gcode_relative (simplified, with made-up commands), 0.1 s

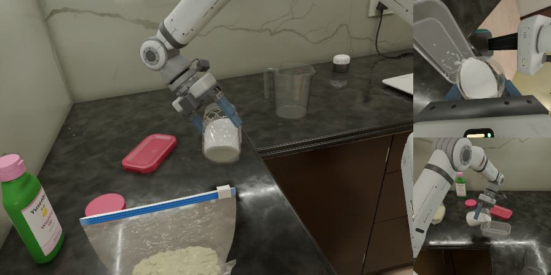R 548 40 949, -62 2 -79, -78 7 62, 77. Camera 295 608 1286, 40 -77 -50, -91 -41 -10

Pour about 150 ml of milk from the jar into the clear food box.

G91 G1 X0.3 Y-0.6 Z-0.1 A0.6 B0.2 C0.0 S67.3
